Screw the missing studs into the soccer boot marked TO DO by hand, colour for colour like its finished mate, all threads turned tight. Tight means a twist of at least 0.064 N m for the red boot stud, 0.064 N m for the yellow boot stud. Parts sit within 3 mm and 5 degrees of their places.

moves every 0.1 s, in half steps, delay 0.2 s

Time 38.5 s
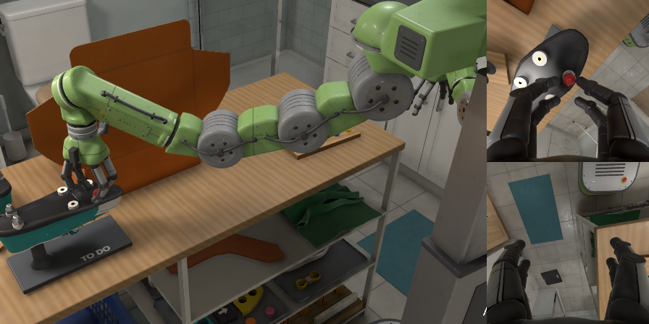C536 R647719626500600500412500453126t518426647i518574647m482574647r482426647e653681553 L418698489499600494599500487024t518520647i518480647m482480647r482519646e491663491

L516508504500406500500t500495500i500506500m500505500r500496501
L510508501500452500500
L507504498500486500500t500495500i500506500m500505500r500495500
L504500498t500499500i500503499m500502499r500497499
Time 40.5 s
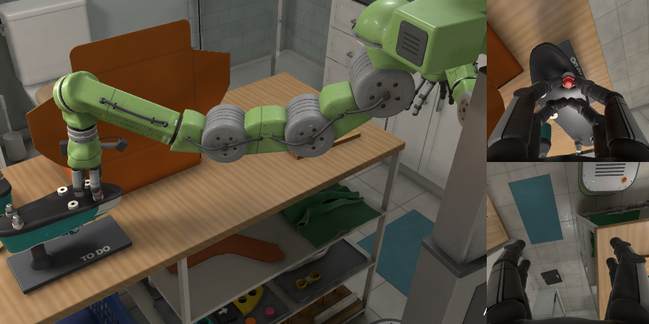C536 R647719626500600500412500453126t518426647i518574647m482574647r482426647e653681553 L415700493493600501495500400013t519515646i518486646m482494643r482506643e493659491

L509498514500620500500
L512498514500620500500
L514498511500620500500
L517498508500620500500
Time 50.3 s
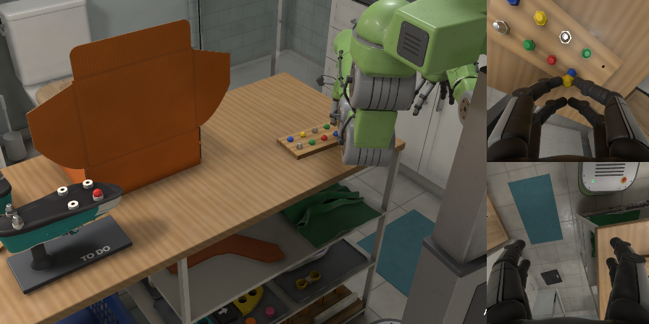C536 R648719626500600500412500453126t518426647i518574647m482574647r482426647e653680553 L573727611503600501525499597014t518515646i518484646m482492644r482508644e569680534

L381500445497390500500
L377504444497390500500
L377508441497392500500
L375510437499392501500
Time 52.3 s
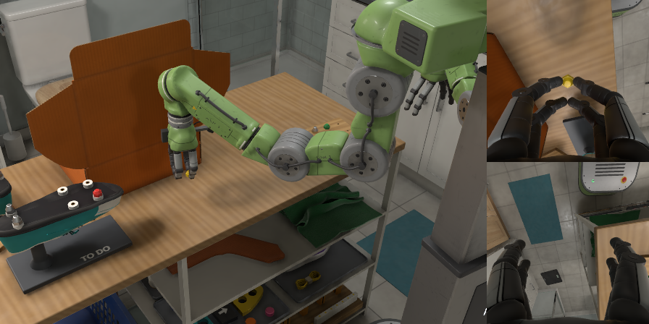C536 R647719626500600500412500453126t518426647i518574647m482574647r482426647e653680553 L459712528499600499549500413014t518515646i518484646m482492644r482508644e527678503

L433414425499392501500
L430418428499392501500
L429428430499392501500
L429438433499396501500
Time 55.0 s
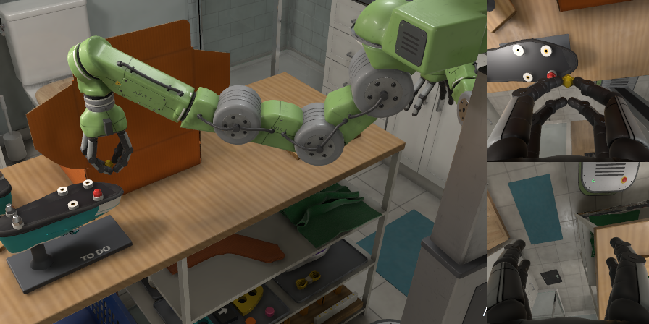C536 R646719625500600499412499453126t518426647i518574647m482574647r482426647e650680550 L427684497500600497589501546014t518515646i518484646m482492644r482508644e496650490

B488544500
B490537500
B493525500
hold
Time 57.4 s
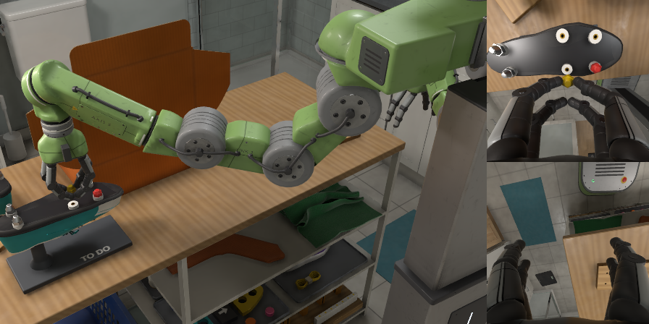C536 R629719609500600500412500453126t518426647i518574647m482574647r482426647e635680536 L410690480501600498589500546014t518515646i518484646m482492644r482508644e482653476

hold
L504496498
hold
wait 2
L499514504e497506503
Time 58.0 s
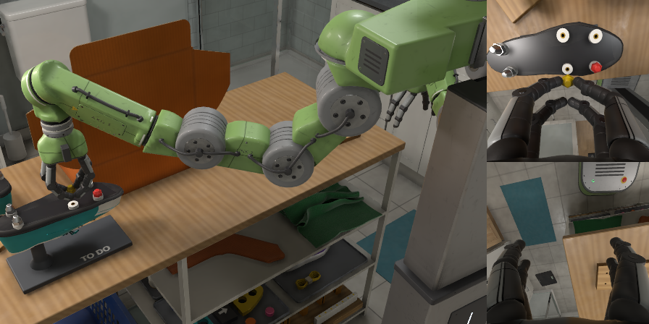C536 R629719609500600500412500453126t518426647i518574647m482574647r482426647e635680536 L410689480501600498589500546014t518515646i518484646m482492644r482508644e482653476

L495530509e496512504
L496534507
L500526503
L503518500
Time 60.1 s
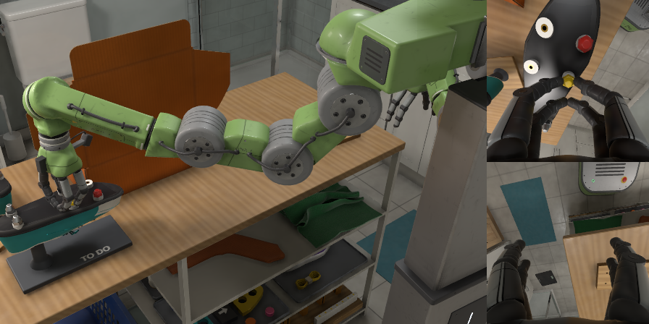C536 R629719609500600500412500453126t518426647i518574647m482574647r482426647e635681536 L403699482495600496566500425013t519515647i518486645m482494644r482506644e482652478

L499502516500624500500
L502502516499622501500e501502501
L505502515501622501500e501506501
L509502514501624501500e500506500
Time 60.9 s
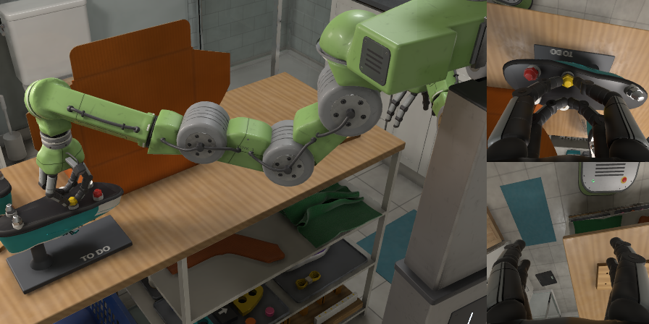C536 R629719609500600500412500453126t518426647i518574647m482574647r482426647e635681536 L404699489496600506414500449013t519514646i518485646m482494644r482506644e482650478

L520502499501622499500e500502500
L518502495501622499500e499500499
L518502492501624499500e500500500
Re500502500 L517500488500624500500e500496500
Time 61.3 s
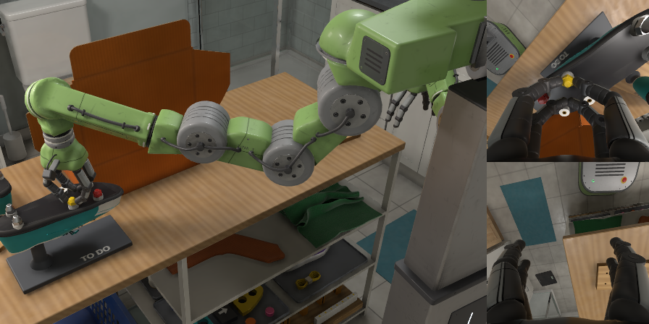C536 R629719609500600500412500453126t518426647i518574647m482574647r482426647e635681536 L408699489502600506406500534013t519514646i518485646m482494644r482506644e482650478

Re500504500 L514502485500624500500e500496500
L511502483501624499500e500498500
R501500499 L508500483501616499500t500494498i500510497m500504499r500496499e497500500
L504500487500574500500t500498499i500503499m500501499r500499499
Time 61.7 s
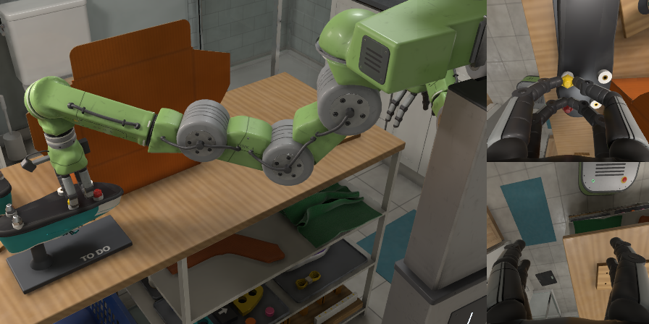C536 R629719609500600500412500453126t518426647i518574647m482574647r482426647e635681536 L410699487506600502467500594013t518514646i518484646m482494644r482506644e482649478

L503498494t500501500i500499500m500499500r500501500
L503494500500494500500t500501500i500498500m500499500r500501500
L503490503501472499500t500501500i500498500m500498500r500502500
L502490507500436500500t500502500i500497500m500497500r500503500
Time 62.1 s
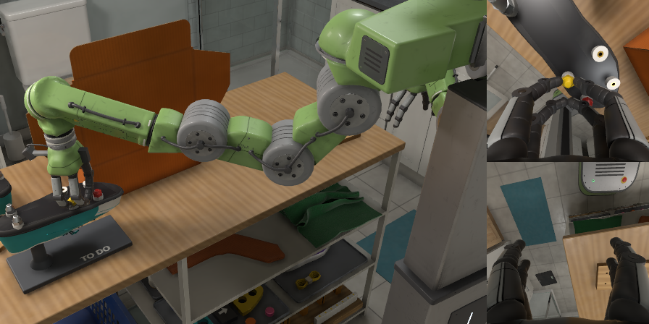C536 R629719609500600500412500453126t518426647i518574647m482574647r482426647e635681536 L411699485506600499511500599016t518515647i518484646m482493644r482507644e483649478

L500490511500402500500t500504500i500496500m500496500r500504500
L499496516500384500500i500498500m500494501r500506501
L495496514500380500500i500500501m500493502r500507502e492522503
Re500494500 L492498512500382500500m500493502r500507502e493520502
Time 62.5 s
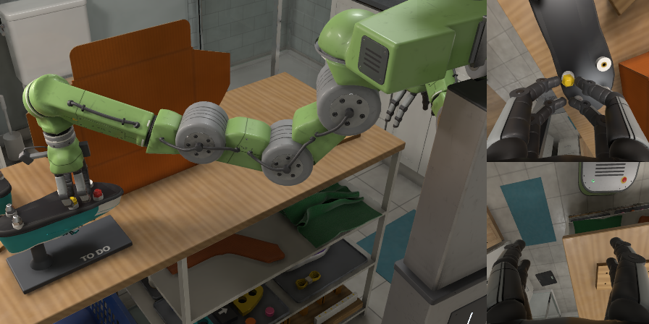C536 R629718609500600500412500453126t518426647i518574647m482574647r482426647e635681536 L410698487506600503460500592022t518518647i518480646m482489644r482510644e482653478

L489498509500382500500r500506502e493514502
L487498505500382500500m500496501
L487498502500380500500i500499500r500503501
L486496498500380500500
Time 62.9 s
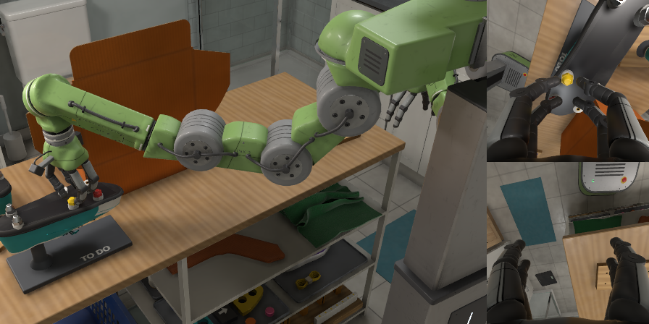C536 R629719609500600500412500453126t518426647i518574647m482574647r482426647e635681536 L408698489502600507405500530023t518520647i518481647m482482646r482518646e480656478

L486498495500382500500
L488498492500382500500
L491498489500380500500
L493498485500380500500
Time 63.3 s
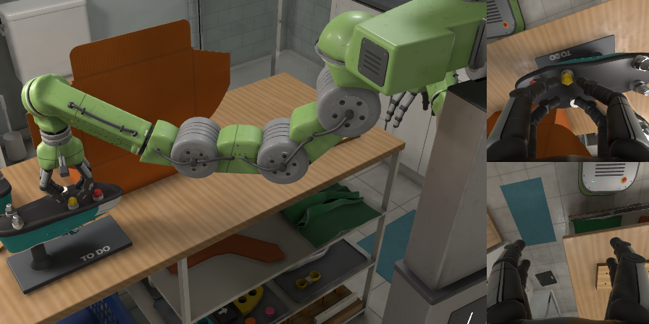C536 R629719609500600500412500453126t518426647i518574647m482574647r482426647e635681536 L404698489497600506414500448024t518520647i518480647m482481646r482520647e478661478

L497498483499382501500
L501498482499382501500
L502498483500382500500
L507498484500382500500
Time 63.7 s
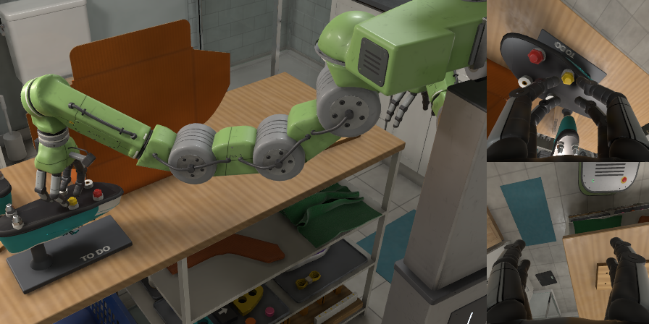C536 R629719609500600500412500453126t518426647i518574647m482574647r482426647e635681536 L402698486493600501483500401024t518520647i518480647m482481646r482520647e478665478

L509496484500382500500
L514498485500382500500
L515496487500382500500
L518498490500382500500
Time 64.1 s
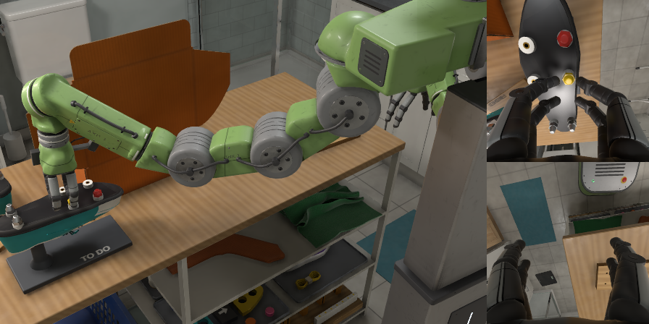C536 R629719609500600500412500453126t518426647i518574647m482574647r482426647e635681536 L403698482495600496563500422024t518520647i518480647m482481646r482520647e477666478

L520498494500382500500
L521502498500382500500
L518504501500388500500t500497500i500503500m500502501r500497500
L513508501500428500500t500495500i500506500m500504501r500495500
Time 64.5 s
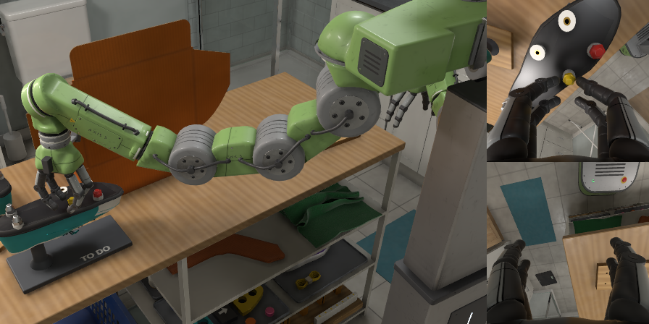C536 R629719609500600500412500453126t518426647i518574647m482574647r482426647e635681536 L406698481500600493600500495024t518520647i518480647m482481646r482520647e478663478

L506506500500472500500t500495500m500505500r500495500
L504504498t500499500i500503500m500503500r500498500
Lt500496498i500504498m500505498r500496498
Lt500493497i500509496m500509496r500491496
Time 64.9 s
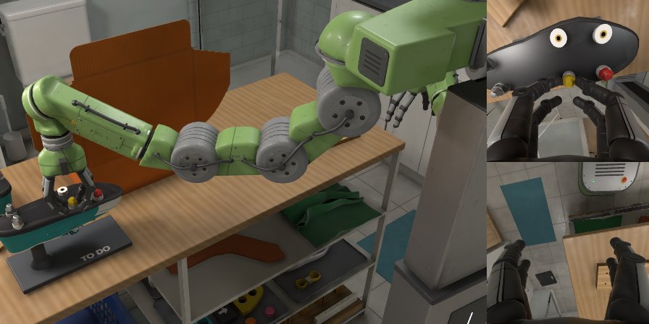C536 R629719609500600500412500453126t518426647i518574647m482574647r482426647e635681536 L408700481503600494593500537016t518517647i518484647m482484647r482516647e479663478

Lt500491496i500512495m500512495r500488495
L501498499500508500500m500509496r500491496
L497498497500548500500t500490497i500512496m500506498r500494498
L491496497499592501500
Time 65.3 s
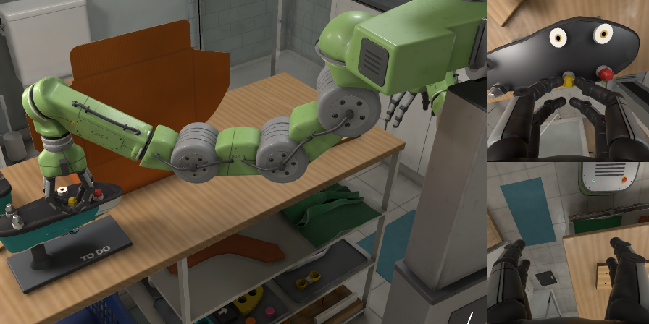C536 R629719609500600500412500453126t518426647i518574647m482574647r482426647e635681536 L408700481503600494593500537014t518516646i518486646m482493643r482507643e479663478

L487498499499616501500
L486498503500620500500i500512495
L486498506500620500500
L489498509501620501500
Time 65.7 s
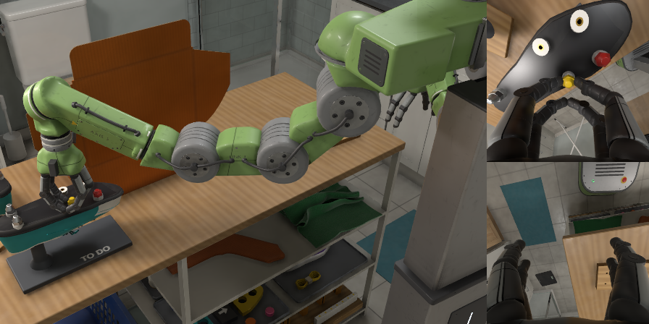C536 R629719609500600500412500453126t518426647i518574647m482574647r482426647e635681536 L405700481498600493596500473014t519515647i518486646m482494643r482506643e479662478

L492498512501622501500
L493498513500622500500
L498498514500620500500
L502498516500620500500
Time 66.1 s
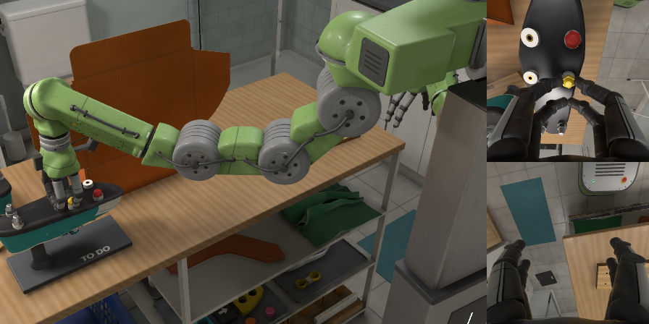C536 R629719609500600500412500453126t518426647i518574647m482574647r482426647e635681536 L403700483494600497542500409013t519515647i518486646m482494643r482506643e480660478

L505498515501620501500
L507498515501622501500
L512498514500622500500
L514498511500620500500
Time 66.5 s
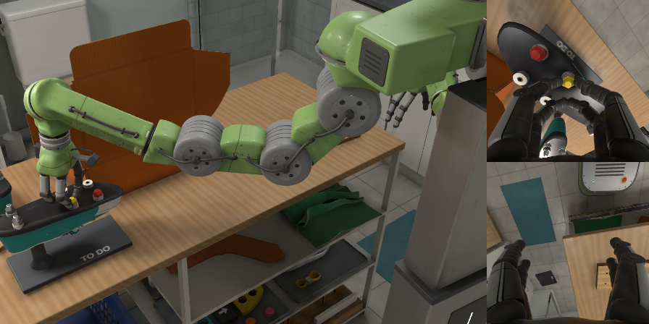C536 R629719609500600500412500453126t518426647i518574647m482574647r482426647e635681536 L403700487494600503458500409014t519515647i518485646m482494643r482506643e481658478

L516498509500620500500
L517498505500620500500
L518498501500622500500
L520498497500622500500e503482500
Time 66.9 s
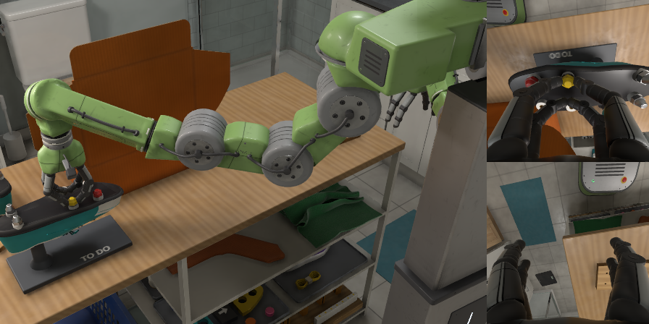C536 R629719609500600500412500453126t518426647i518574647m482574647r482426647e635681536 L405700489498600506404500473014t519514646i518485646m482494643r482506643e482653478

L520498494501622499500e500492500
L517498491501620499500e500498500
L515498487500622500500e500498500
L514498485500622500500e501496501
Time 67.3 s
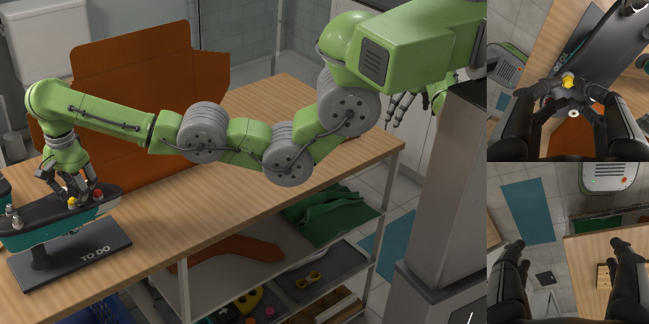C536 R629719609500600500412500453126t518426647i518574647m482574647r482426647e635681536 L409700489504600506417500556014t519514646i518485646m482494643r482506643e482650478

L509498484500622500500e499494501
L505498483500612500500t500494498i500510497m500503499r500497499e499496501
L503496489500572500500t500498499i500504499m500501500r500499500e499500501
L503494494t500501500i500499500m500499500r500501500e499500501
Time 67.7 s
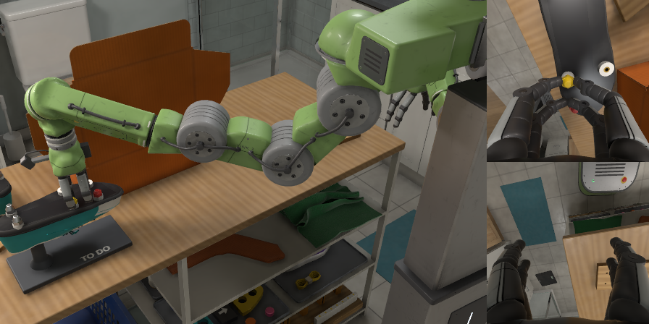C536 R629719609500600500412500453126t518426647i518574647m482574647r482426647e635681536 L411700486507600501489500599014t519514646i518485646m482494643r482506643e482650478

L503490500500494500500t500501500i500498500m500499500r500501500e497498500
L503488503500472500500t500501500i500498500m500498500r500502500e497500500
L502488510500436500500t500502500i500498500m500497500r500503500e494506500
L500492514500400500500t500504500i500497500m500496500r500504500
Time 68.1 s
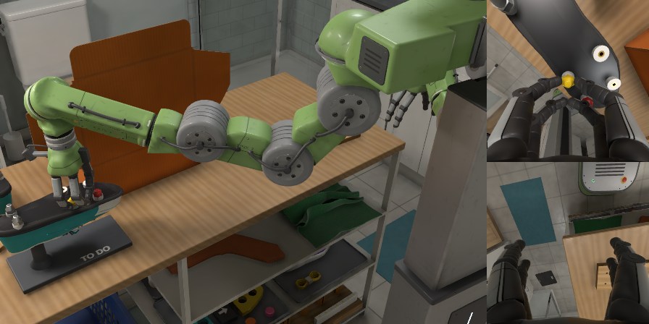C536 R629718609500600500412500453126t518426647i518574647m482574647r482426647e635681536 L411699485507600499506500600017t519516647i518483647m482492644r482508644e482650478

L498494514500382500500t500503500i500498500m500494501r500506501
L493496513500378500500m500492502r500507502e496520499
Re499498501 L490498510500378500500m500493502r500507502e497516500
L489498509500378500500m500494502r500506502
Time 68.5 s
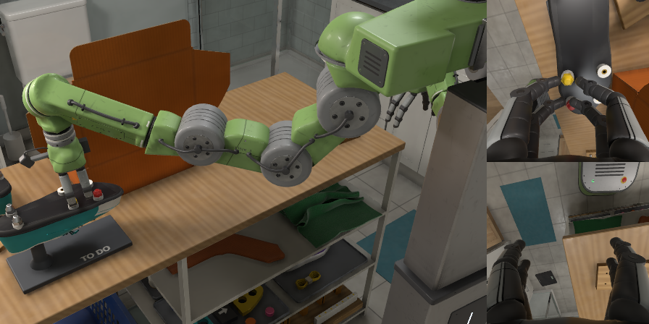C536 R629719609500600500412500453126t518426647i518574647m482574647r482426647e635681536 L410698488506600504440500580023t519520647i518481647m482488644r482512644e481654478

L487498505500378500500
L486498500499380501500
L486498498499378501500
L486498495501378501500m500499500
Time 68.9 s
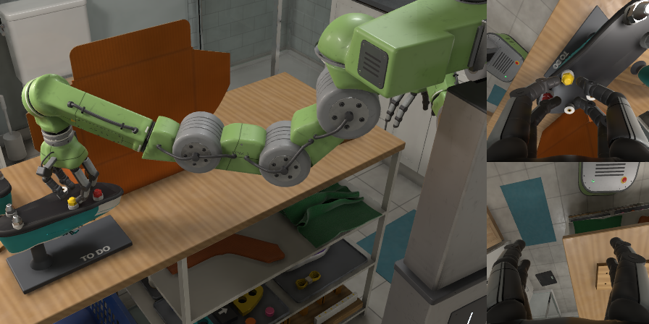C536 R629719609500600500412500453126t518426647i518574647m482574647r482426647e635681536 L407698489501600507400500505023t519520647i518480647m482481646r482519646e479659478

L488498489501378501500
L491498486500378500500
L495496485500378500500
L498498484500380500500
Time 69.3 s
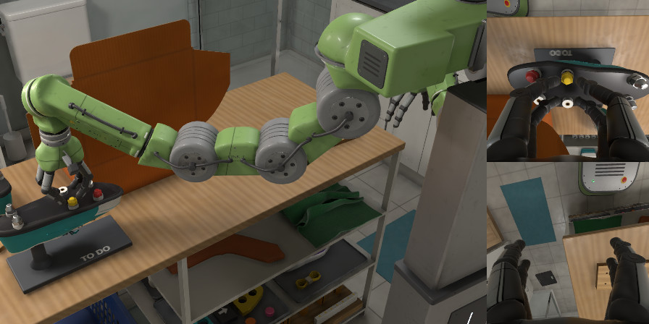C536 R629719609500600500412500453126t518426647i518574647m482574647r482426647e635681536 L403698488495600505432500427023t519520647i518480647m482480646r482519646e478664478

L501498482500378500500r500501500
L504498482500378500500e499496501
L508496483500378500500
L512498484500380500500
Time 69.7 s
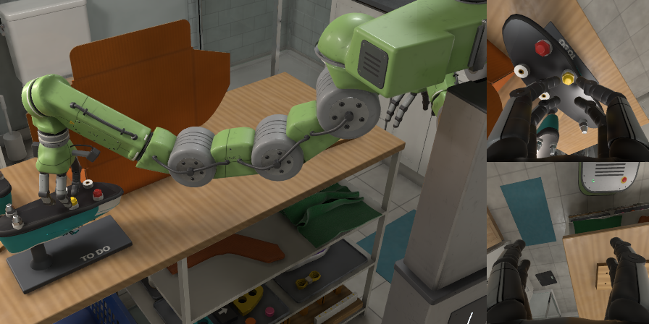C536 R629719609500600500412500453126t518426647i518574647m482574647r482426647e635680536 L402698484493600499512500401023t519520647i518480647m482480646r482520646e477665478

L515498487499380501500
L517498488500378500500
L520498494500378500500
L521498495500378500500
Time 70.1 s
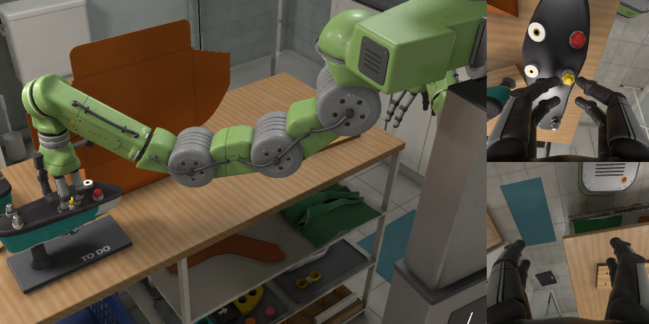C536 R629719609500600500412500453126t518426647i518574647m482574647r482426647e635680536 L404698481496600494584500445023t519520647i518480647m482480646r482520646e477665478

L521500501500380500500
L520506502500386500500t500497500i500503500m500502500r500498500
L513508501500426500500t500494500i500505500m500505500r500496500
L506508500500470500500i500505500
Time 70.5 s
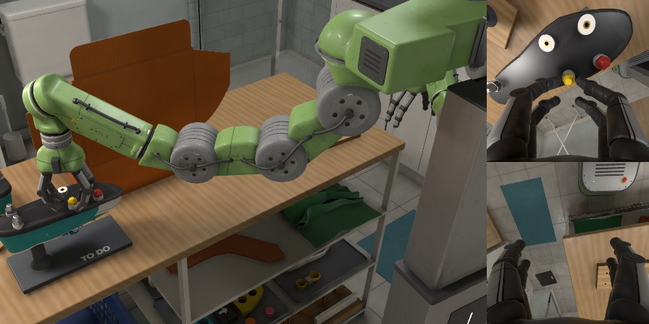C536 R629719609500600500412500453126t518426647i518574647m482574647r482426647e635680536 L408698481502600493596500528023t519520647i518480647m482480646r482520646e479662478

Lt500496500i500505500m500505500r500496500
L503500500t500500499i500503500r500496500
Lt500495498i500505498m500504499r500496499
Lt500491497i500510496m500508497r500492497
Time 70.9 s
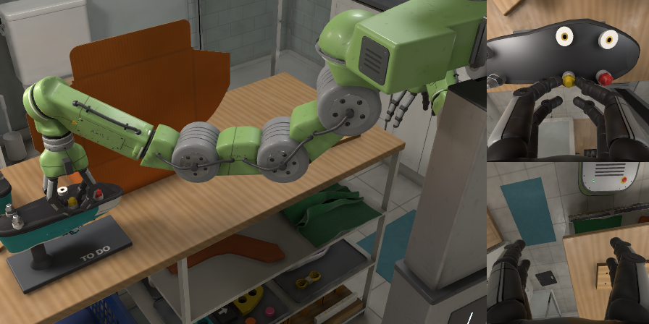C536 R629719609500600500412500453126t518426647i518574647m482574647r482426647e635680536 L409700481503600494587500549016t518516648i518485647m482485646r482516646e479663478

Lt500488496i500514494m500511495r500490495
Lt500489496e506468500
Lm500505498r500495498
Lr500497499
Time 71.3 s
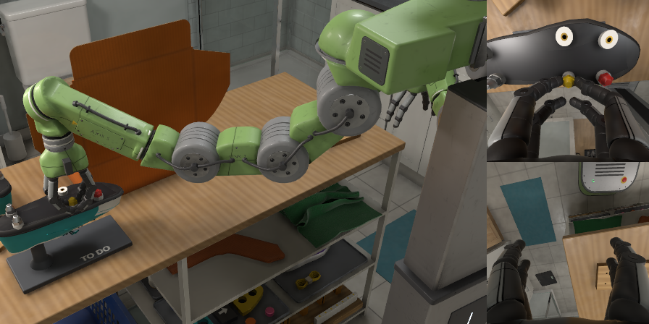C536 R629719609500600500412500453126t518426647i518574647m482574647r482426647e635680536 L409700481503600494587500549013t518515647i518486646m482494643r482508643e479663478

L500498497500526500500
L493498496500574500500
L487498496500610500500
L484498499500622500500
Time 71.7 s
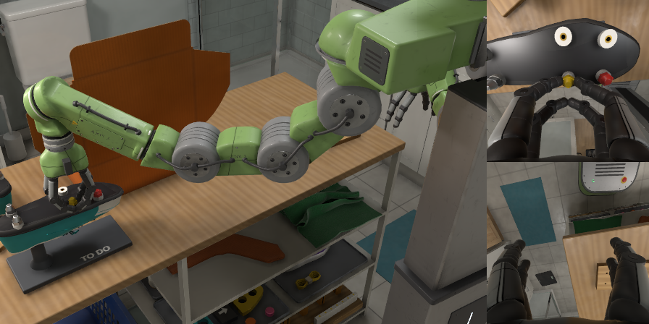C536 R629719609500600500412500453126t518426647i518574647m482574647r482426647e635680536 L408700481502600494593500537013t518515647i518486646m482494643r482507643e479662478

L484498502500624500500
L486498506500624500500
L489498509501624501500
L490498513501624501500
